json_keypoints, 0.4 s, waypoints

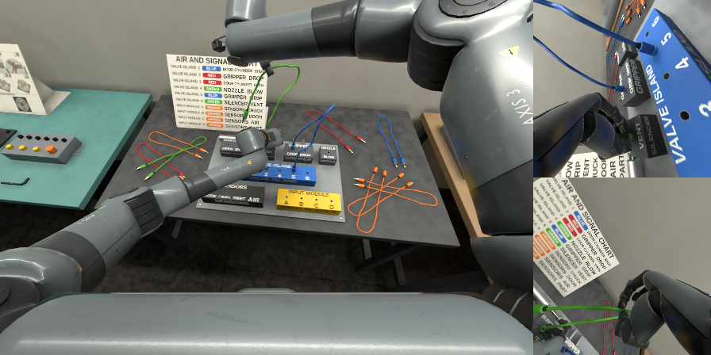R 720 -13 363, 1 -35 -94, 100 -1 1, 0, tips 16 36 107, 24 53 108, 6 45 64, -14 43 56. L 685 -7 79, 54 23 -81, -40 92 -1, 7, tips 14 -31 124, 24 -54 122, 6 -55 122, -16 -81 121. Base. Head 0 57. Camera 120 -1 715, 54 0 -84, 0 -100 0
{"right": {"points": [718.7, 28.7, 475.9, 709.5, -12.8, 363.3, 729.5, -13.0, 363.5], "thumb": [16.5, 36.3, 107.2], "index": [24.5, 53.2, 108.4], "middle": [5.6, 45.1, 63.5], "ring": [-13.6, 43.1, 56.2]}, "left": {"points": [620.3, -34.1, 176.7, 679.4, 6.0, 79.3, 690.3, -19.2, 79.4], "thumb": [14.0, -30.6, 124.5], "index": [24.2, -53.7, 121.7], "middle": [5.6, -55.2, 122.1], "ring": [-15.6, -81.1, 121.3]}, "base": [0.0, 0.0, 0.000], "head": [-0.001, 0.999]}

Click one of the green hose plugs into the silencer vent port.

{"right": {"points": [718.6, 29.3, 475.7, 709.4, -12.3, 363.1, 729.4, -12.5, 363.3], "thumb": [18.3, 42.2, 104.4], "index": [24.5, 47.4, 105.0], "middle": [5.6, 45.1, 63.4], "ring": [-13.4, 42.6, 56.4]}, "left": {"points": [619.2, -31.9, 180.8, 676.8, 10.4, 82.9, 690.7, -21.4, 83.5], "thumb": [14.4, -25.8, 124.5], "index": [24.8, -59.5, 122.5], "middle": [5.6, -60.8, 122.5], "ring": [-15.7, -86.0, 121.3]}}
